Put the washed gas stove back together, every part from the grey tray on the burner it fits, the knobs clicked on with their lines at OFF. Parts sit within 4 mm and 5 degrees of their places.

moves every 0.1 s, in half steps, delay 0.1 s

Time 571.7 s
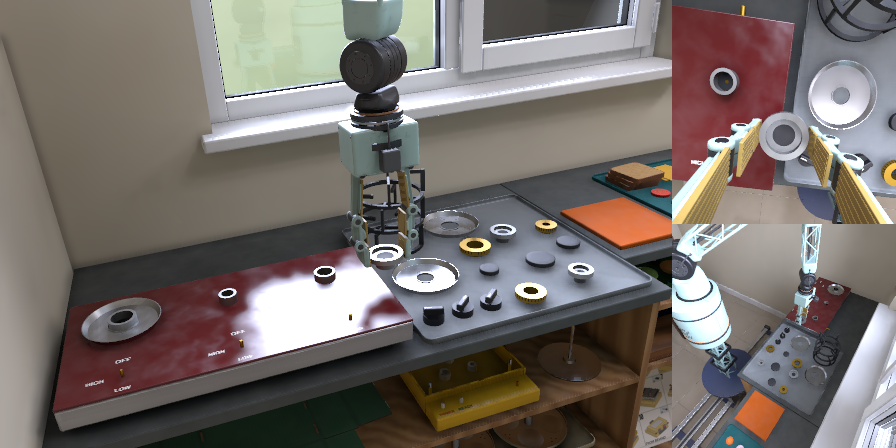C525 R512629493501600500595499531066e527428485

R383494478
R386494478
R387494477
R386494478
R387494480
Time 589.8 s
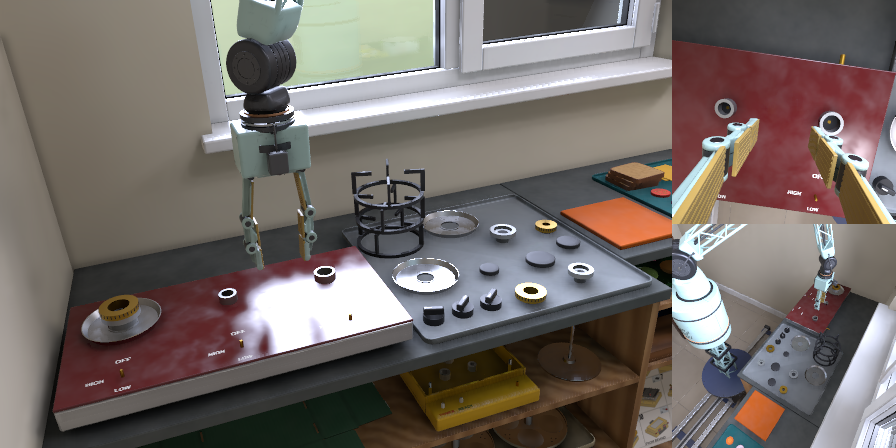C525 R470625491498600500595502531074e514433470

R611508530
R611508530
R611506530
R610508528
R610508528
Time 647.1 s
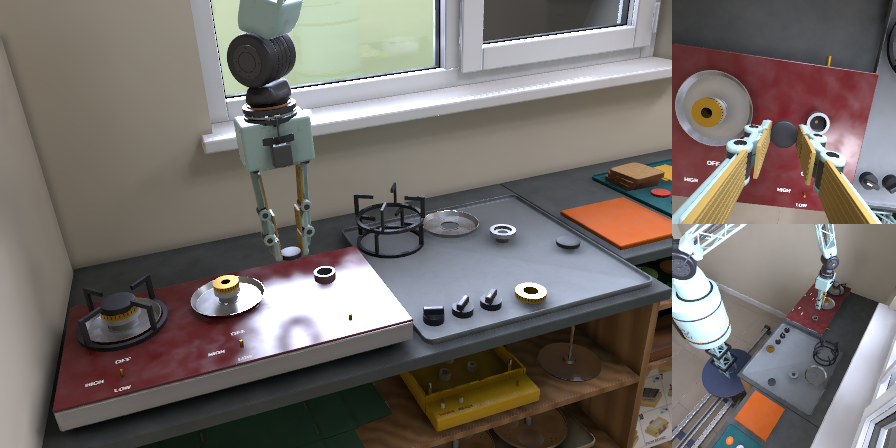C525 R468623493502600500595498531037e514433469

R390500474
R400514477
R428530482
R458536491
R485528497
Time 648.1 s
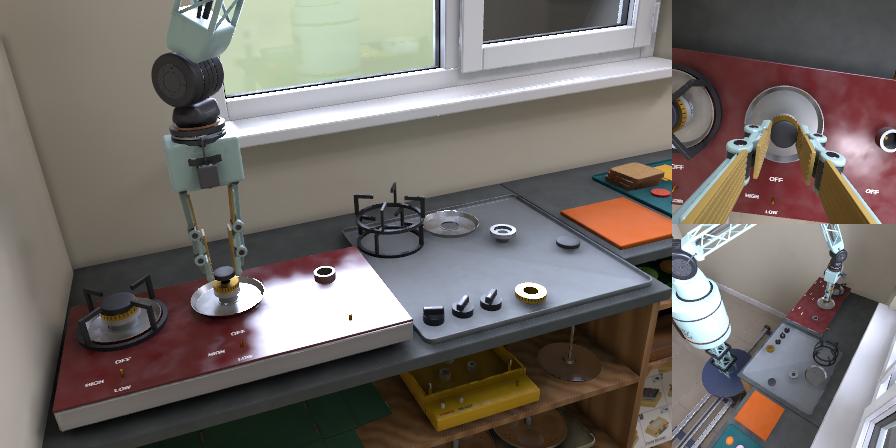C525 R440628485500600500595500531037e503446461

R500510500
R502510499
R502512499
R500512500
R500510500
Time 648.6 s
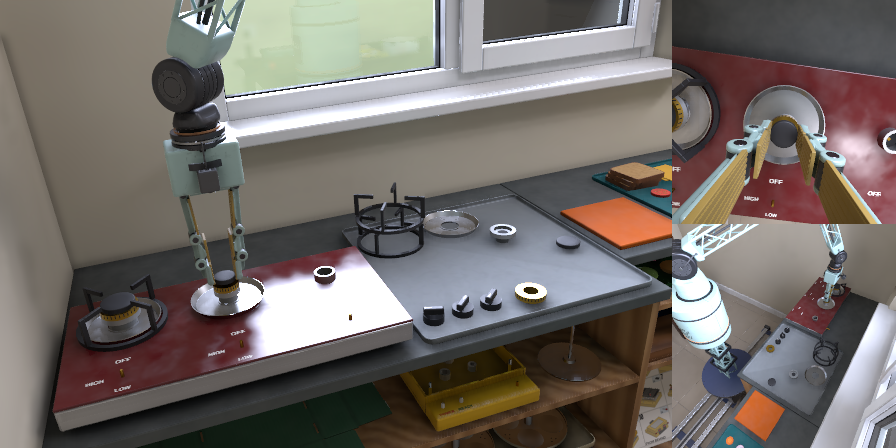C525 R440630485500600500595500531037e502448461

hold
hold
R500502500500500500514
hold
hold
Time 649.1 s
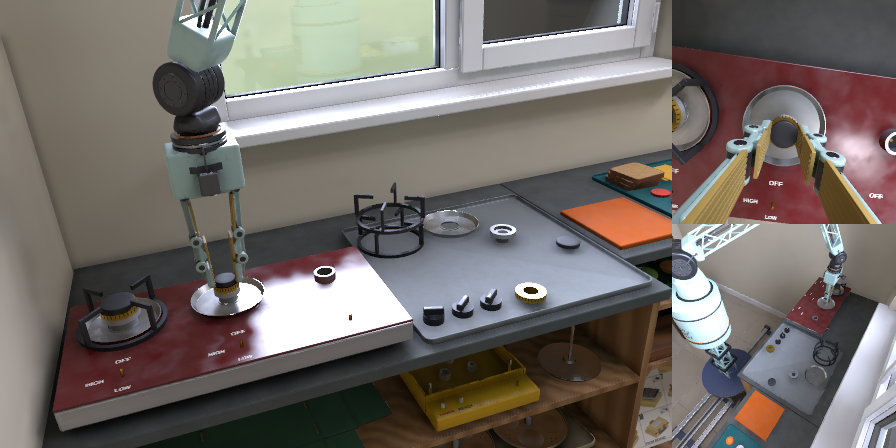C525 R440631485500600500595500531037e502449461

hold
hold
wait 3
R503478503
R508456506
R526442525
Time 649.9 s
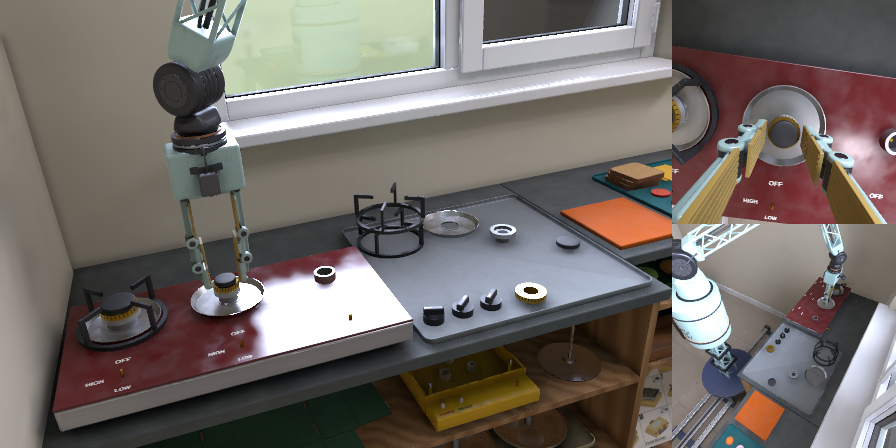C525 R441629486500600500595500531051e503445461

R547448544500502500500
R565462563500508500500
R577474571499512498540
R580486574499516498540
R581492575500520497540
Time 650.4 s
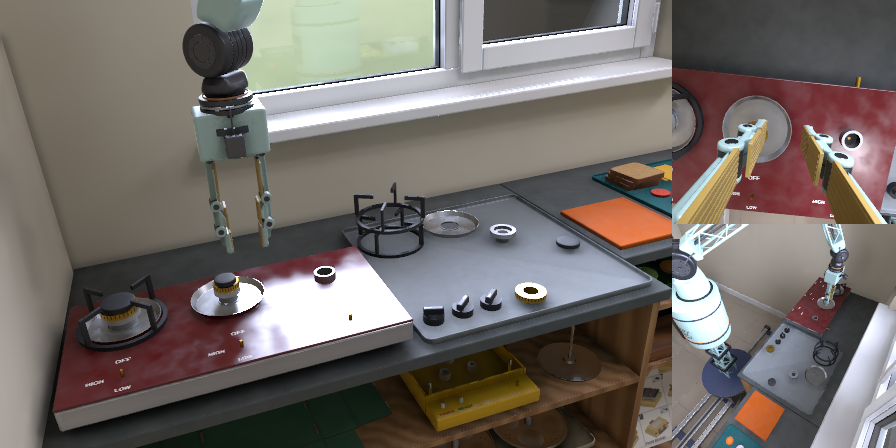C525 R453618497499600500596501527051e512435469

R583494574500520497540
R580498574500520497540
R581500575500520497540
R581496575500522497540
R580496574500522497540
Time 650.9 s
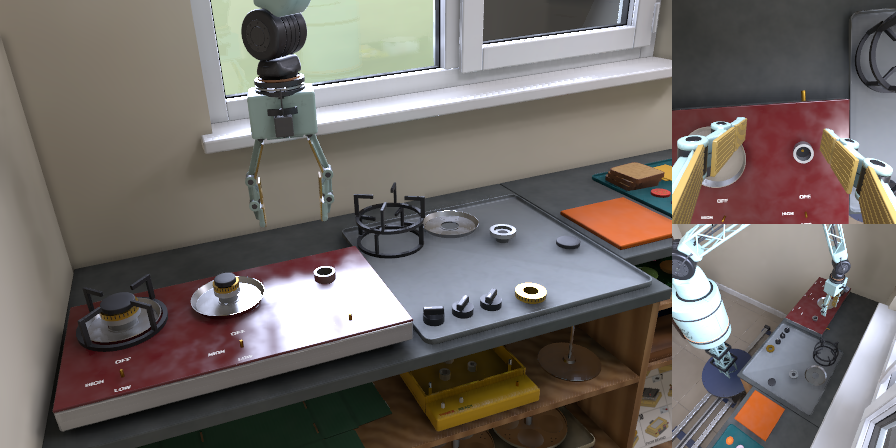C525 R474617516499600499600501509114e524430484

R580498577500520497540
R580498574502520496533
R580498574503520497500
R580500574502520499500
R583500574502520499500
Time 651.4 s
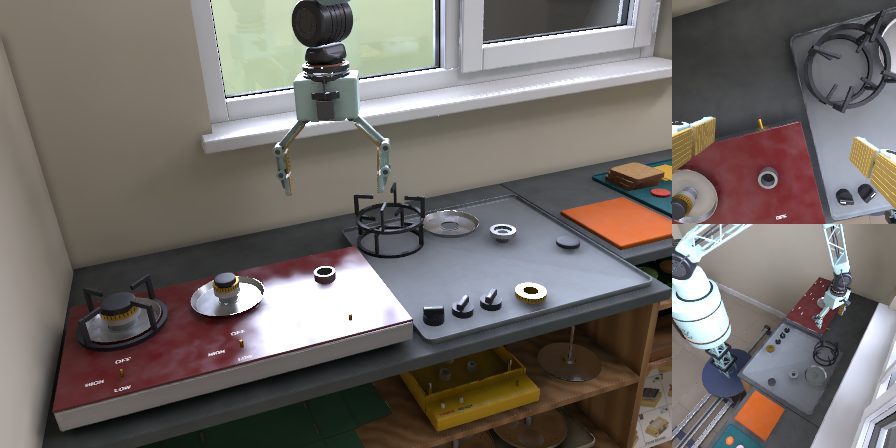C525 R494616536499600500600501490176e537428499

R581504575500520497500
R579510572502516496500
R576522569503510497500
R567534561502506499500
R546540542
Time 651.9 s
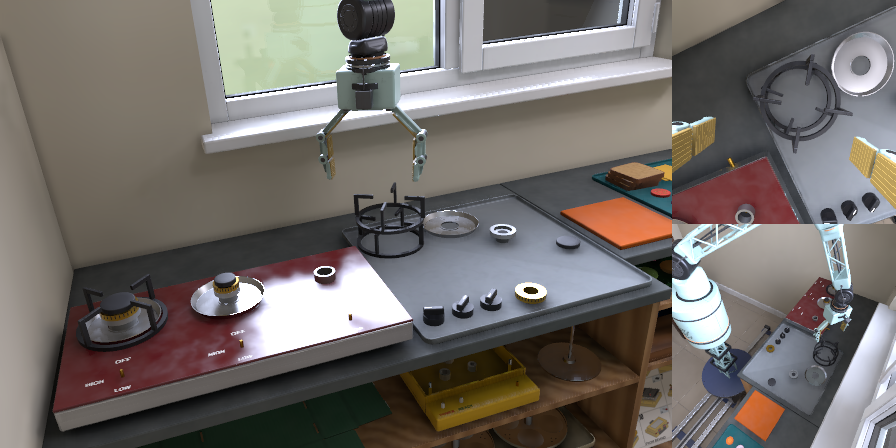C525 R515618555499600499597501476176e551429513

R523540525
R508524506503500497500
hold
hold
hold
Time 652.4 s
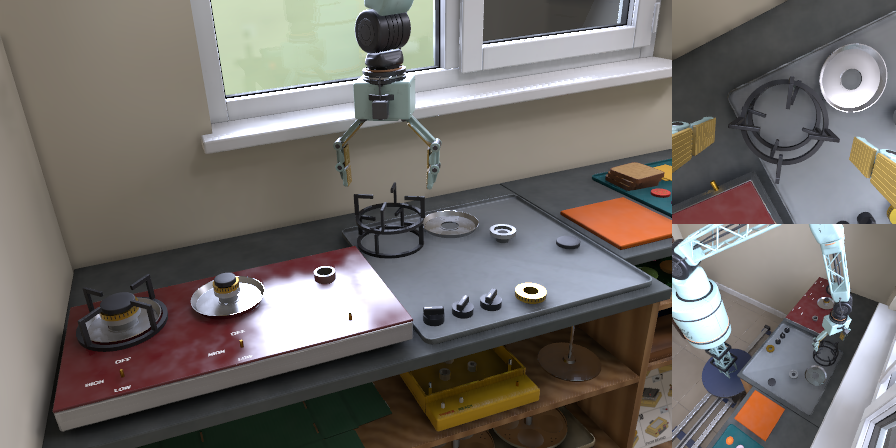C525 R522626561500600499597500474176e554435520

hold
hold
R500516500
R501532502
R500546500
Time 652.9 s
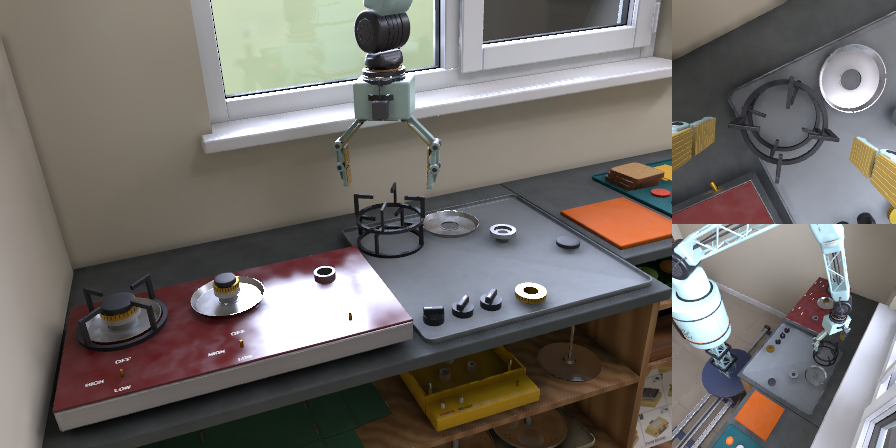C525 R522626561500600500597500474176e553436520

R500548500
R500540500
R500530500501500502480
R500518500
R500510500
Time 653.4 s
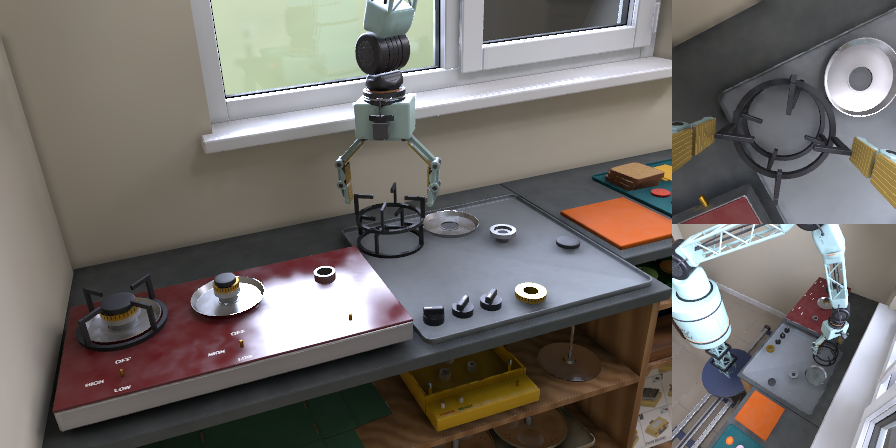C525 R522637561500600499597500474176e551444523

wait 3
R500502500500500500492
hold
hold
R500478500
R497454497
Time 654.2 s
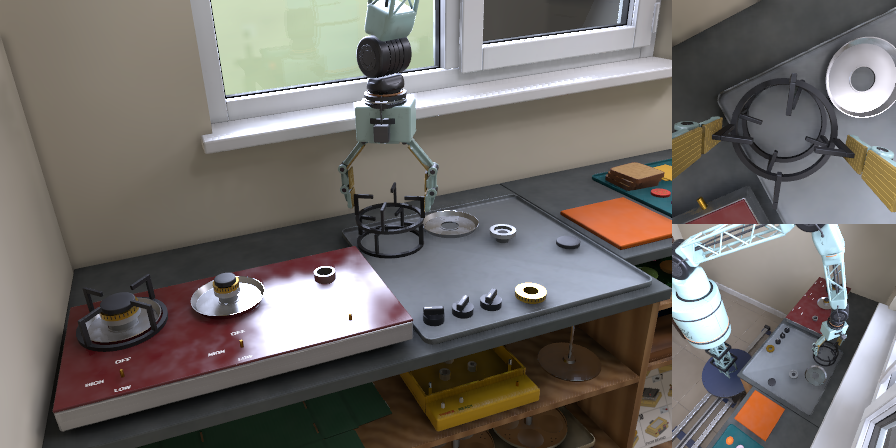C525 R522637561500600500597500474163e551444523

R482432484
R463430465
R438444445500502497500
R424464431500504497500
R415482423499506498500
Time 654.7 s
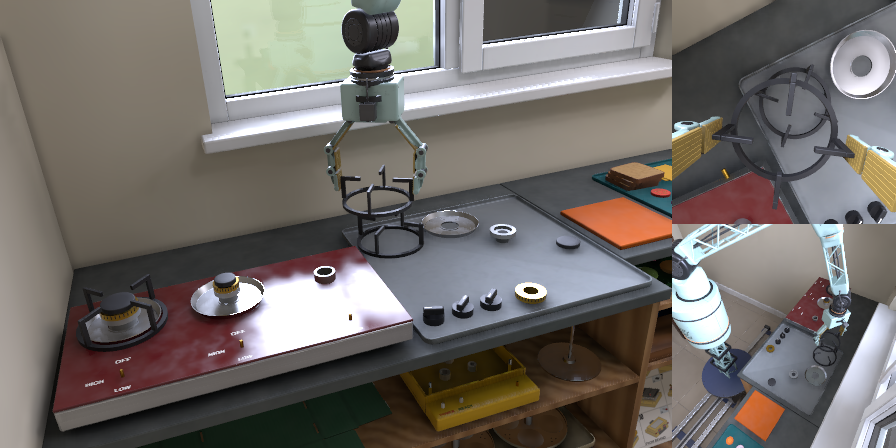C525 R513623553500600501596500473163e549433515

R415492420497506500500
R415494420497506503500
R413498421498506504500
R413498421500508503500
R413498421498508501500
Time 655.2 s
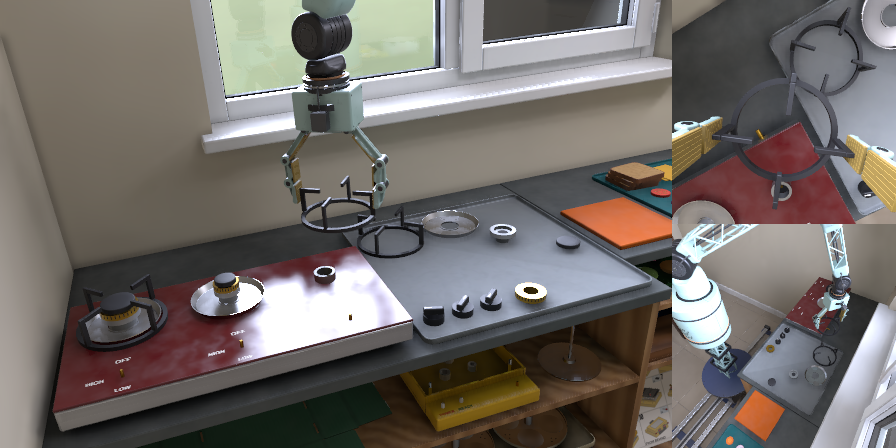C525 R491622532501600501594499467163e534432498

R413498421498508501500
R413498421497506503500
R413498421498506504500
R415498420498508504500
R415498420500508503500
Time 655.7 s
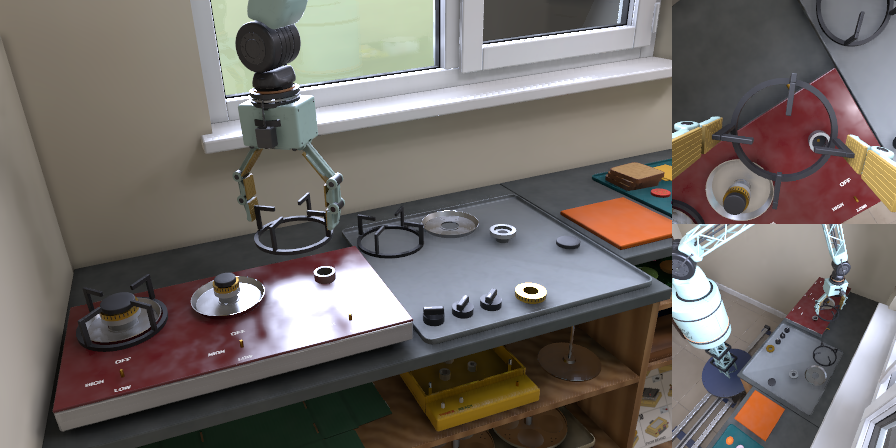C525 R469622512501600501592499460163e520435482

R413500421500508503500
R413506421500506503500
R417516423498504504500
R425532432498502504500
R437544443
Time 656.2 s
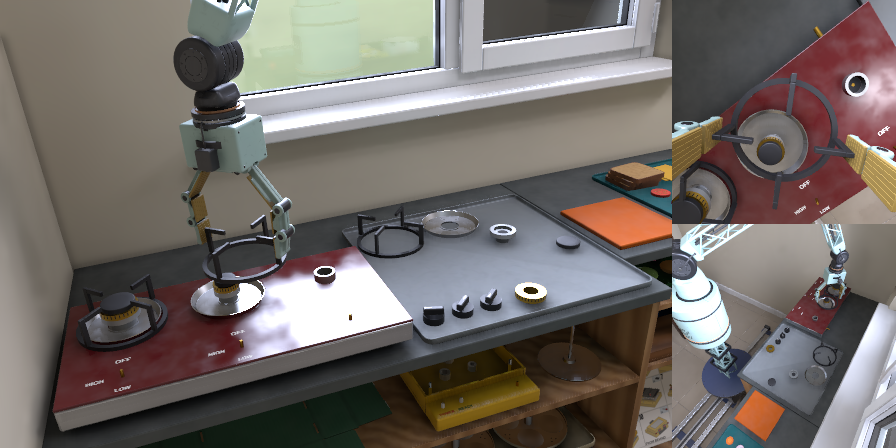C525 R447624492501600501589499455163e508440466

R461552465
R484548487
R499528498498500504500
hold
hold
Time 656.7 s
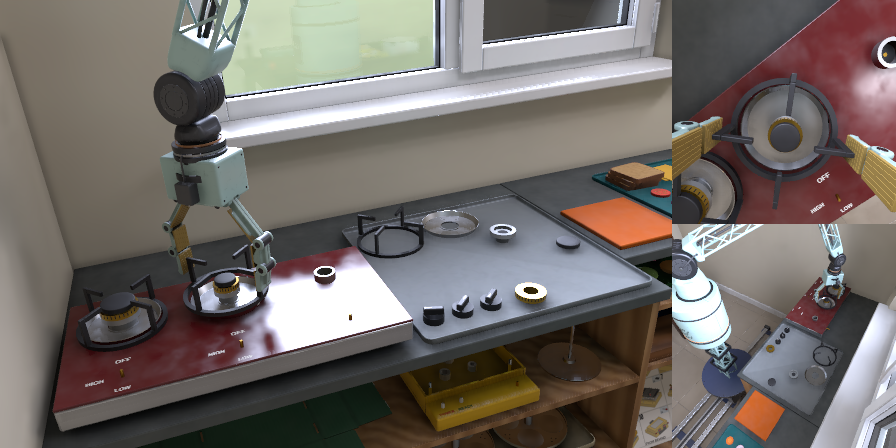C525 R440635485500600500589500455163e501451461

R501498502
hold
hold
R500500500
hold
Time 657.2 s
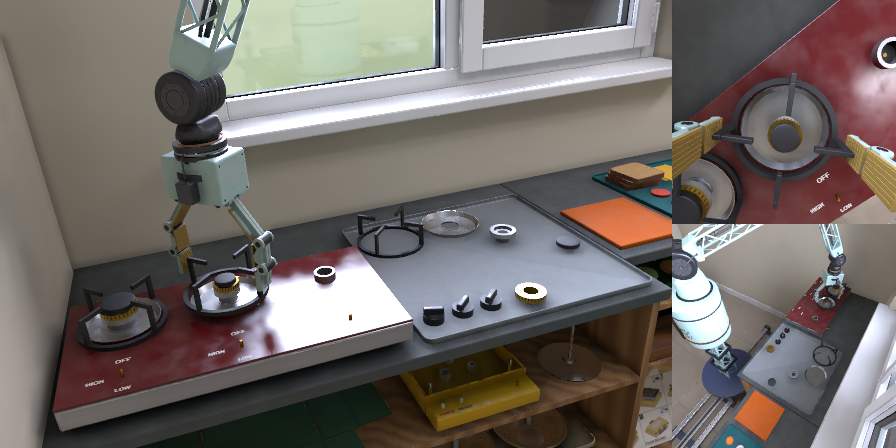C525 R440634485500600500589500455163e501451462

hold
hold
R502500499
R502504499
R502506499
R500508500
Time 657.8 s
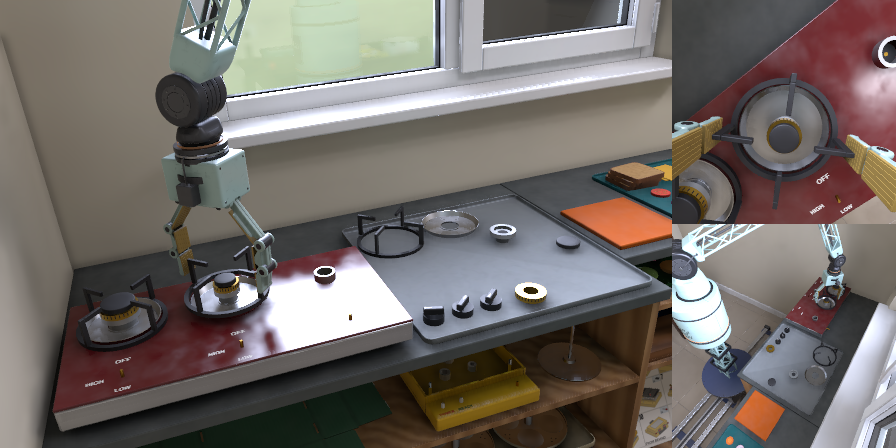C525 R440636485500600500589500455163e500452462

R500508500
R500510500
R500510500
R500510500
R500506500
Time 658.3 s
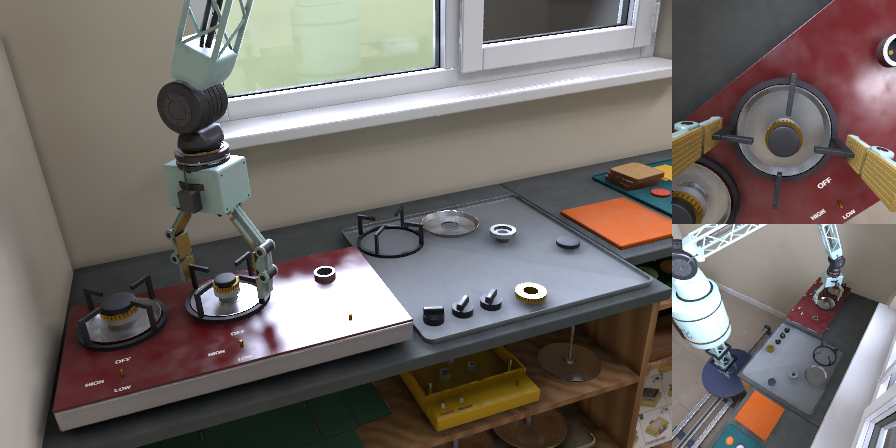C525 R440638485500600500589500455163e500454462

R500502500
hold
hold
R500502500500500500513
hold
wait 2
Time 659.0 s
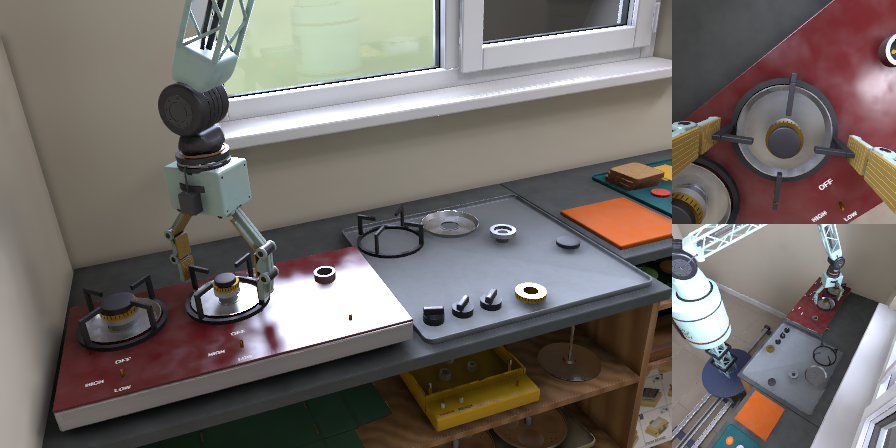C525 R440639485500600500589501455173e499455462

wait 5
R500498500
hold
hold
hold
R500476500
R504452502
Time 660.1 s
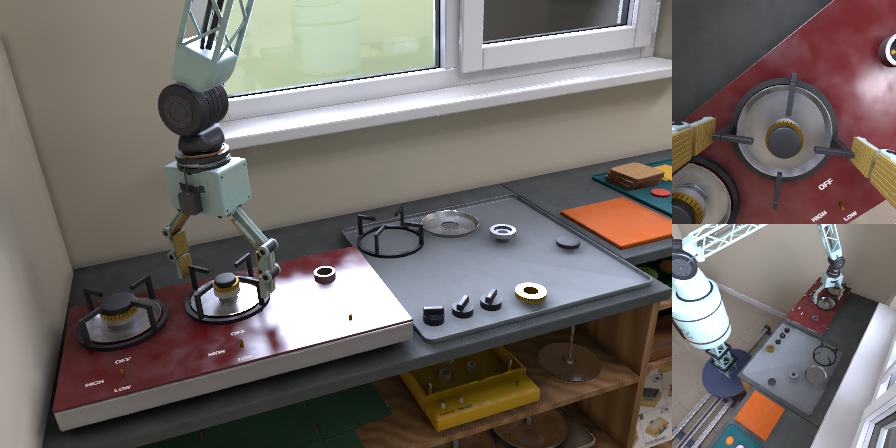C525 R440639485500600500589500455176e500455462

R519434513
R540440529
R564458551
R585476564499500498476
R593496571
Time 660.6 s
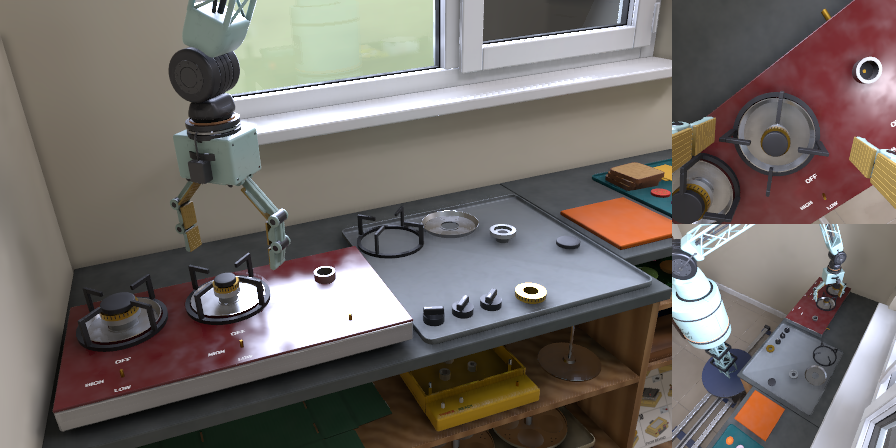C525 R448626491499600501589501455176e507442465

R593504571
R593508571
R593510571499498496500
R593512571
R590512571
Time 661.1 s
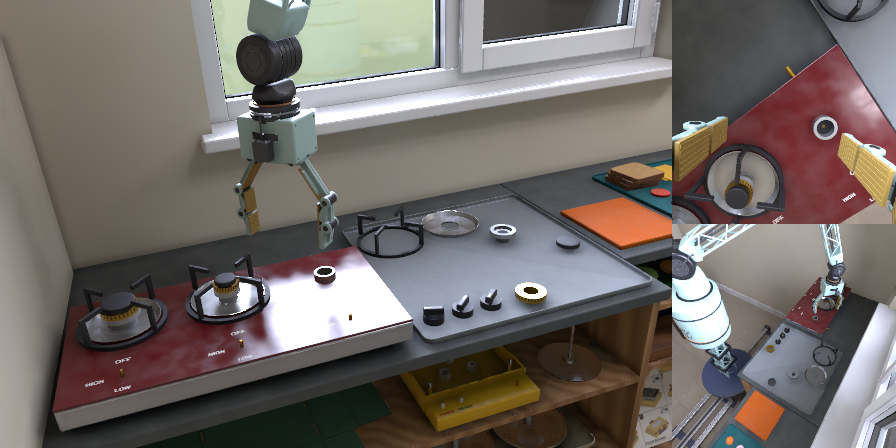C525 R472626509499600500590501456152e518436481

R592512569
R593510571503498497500
R593510571
R592510569
R592512569500498497500
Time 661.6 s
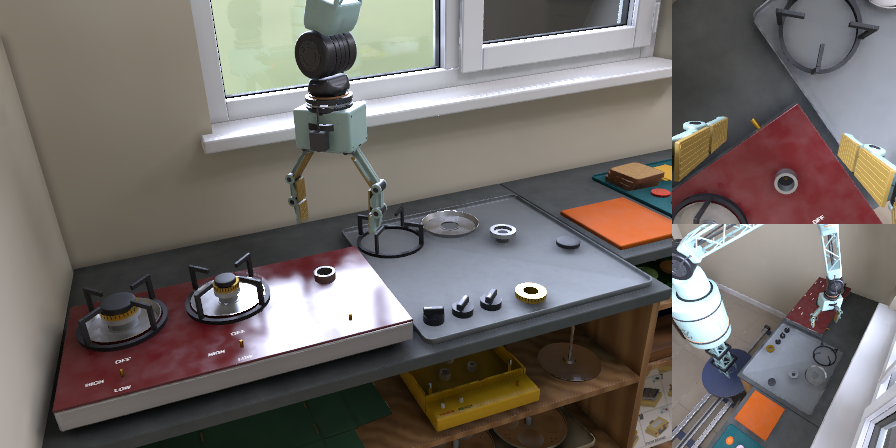C525 R495629527499600500590501457152e531436498

R593512571
R593510571
R592510569
R592512569503498497500
R593512571
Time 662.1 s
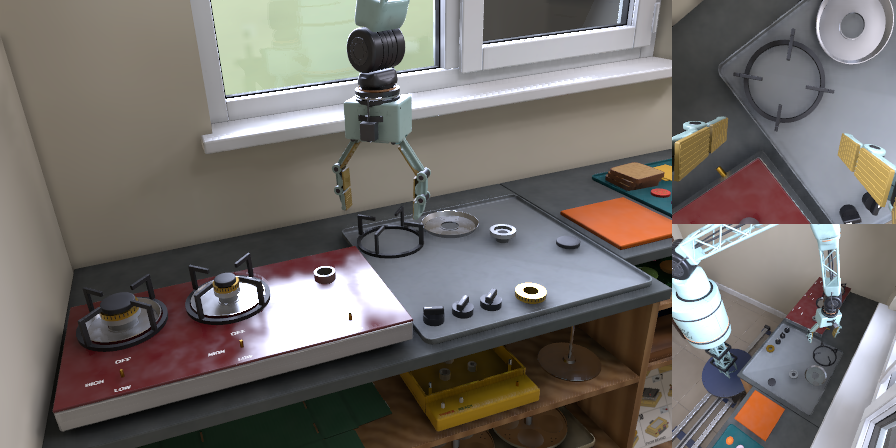C525 R519632545499600499591501458152e547437515

R593512571
R593512571
R592516569
R589522569502498499500
R585534564
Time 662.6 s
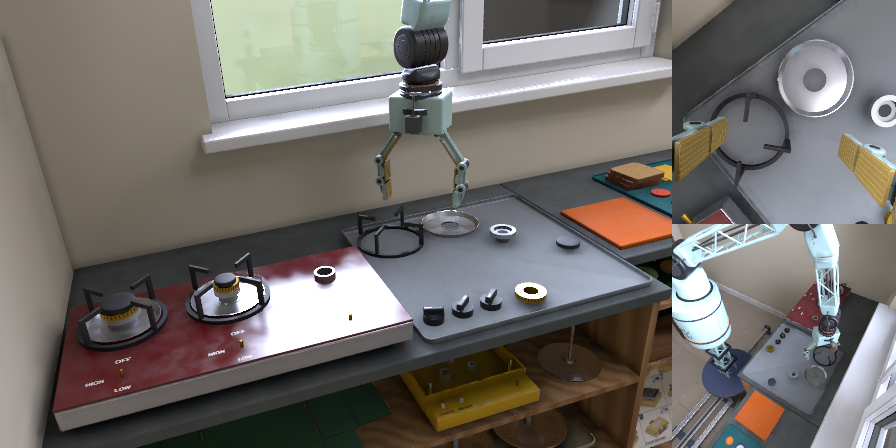C525 R543635564499600500591501459152e564440530

R576544559
R555548540
R529542523
R508528506
hold
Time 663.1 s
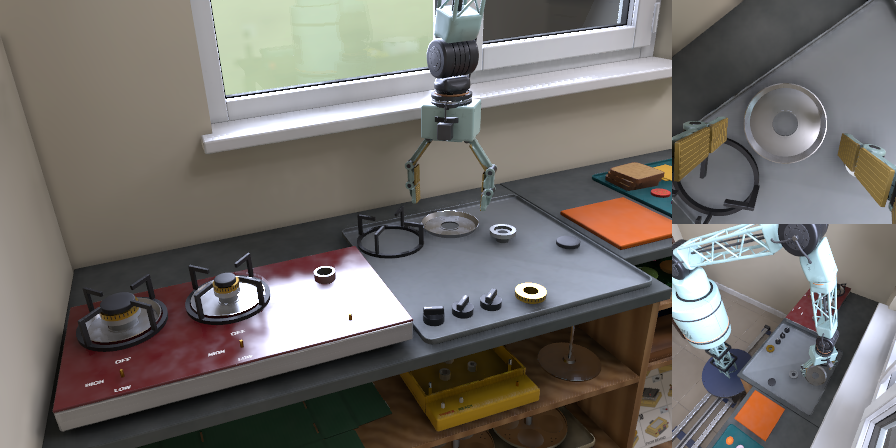C525 R559645576499600499591501459152e577449542

R499500498
hold
R500504500
R500524500
R500544500
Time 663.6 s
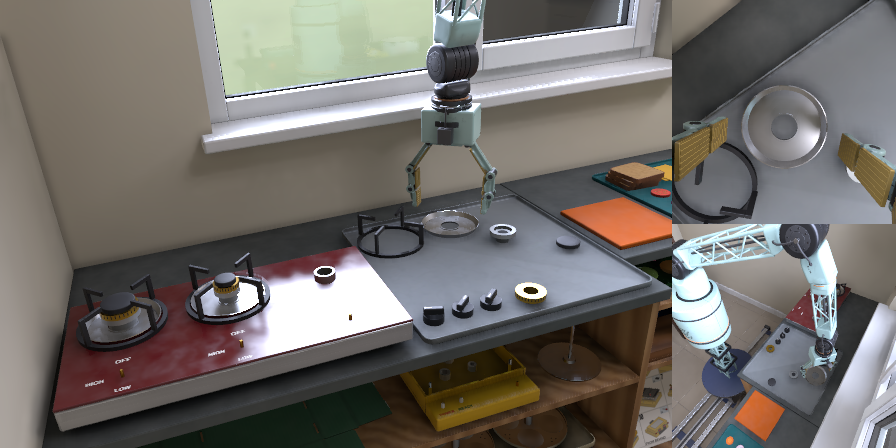C525 R559647576499600500591501459152e576451542

R500552500
R500542500500500500478
R500526500
R500514500
R500504500
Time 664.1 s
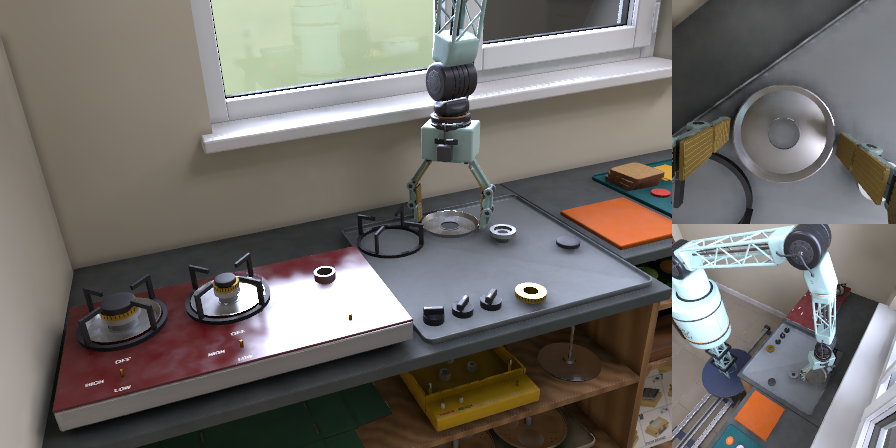C525 R559657577500600499591500459137e574460545

hold
hold
hold
hold
R500478500
R500450500500500500504
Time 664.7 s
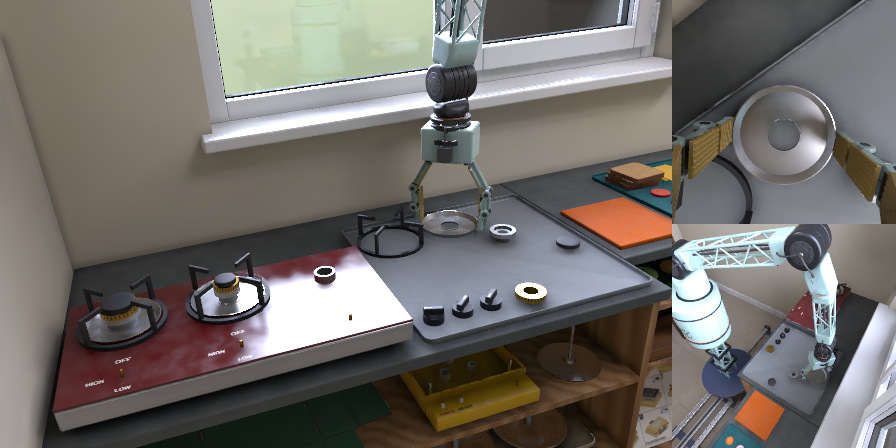C525 R559657576500600500591500459136e574460545

R499418498
R494404492
R474412472
R452430452499496498500
R434456433499490498500
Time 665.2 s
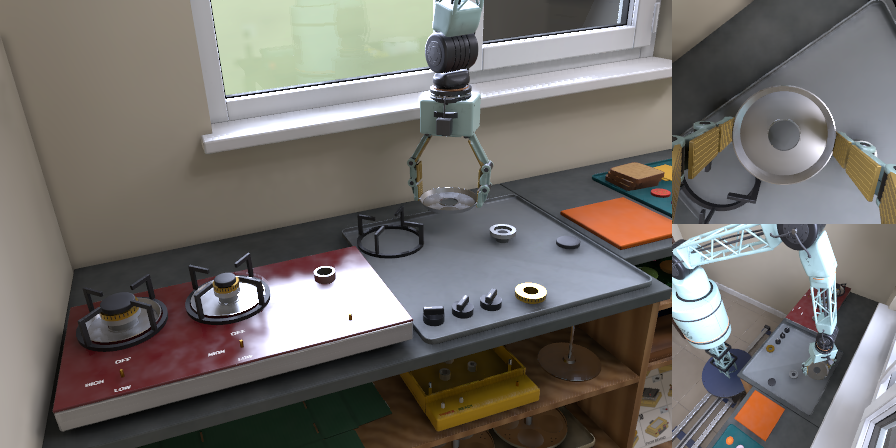C525 R557639574499600501591501459136e575443538

R422472422499482498500
R418482417497476500500
R418490415497472500500
R420494416497470500500
R420494416498470501500
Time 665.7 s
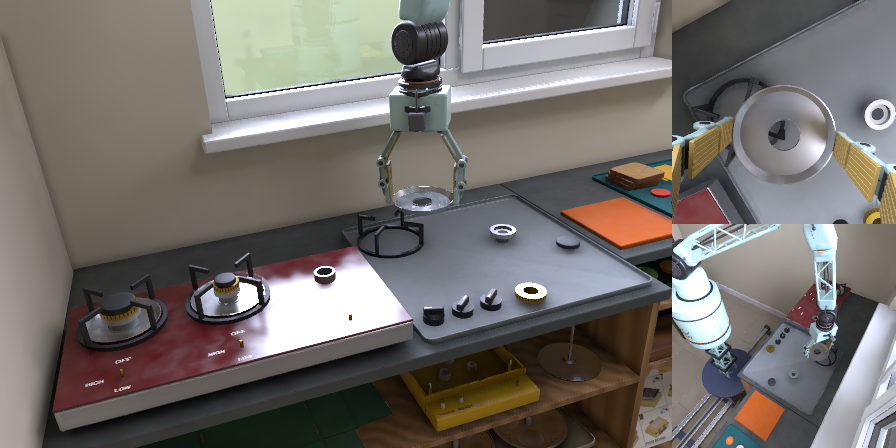C525 R538631555501600501597499475136e559435523

R418494415497472503500
R418494415497472503500
R418494417497470503500
R418496417498470501500
R420496416498472501500
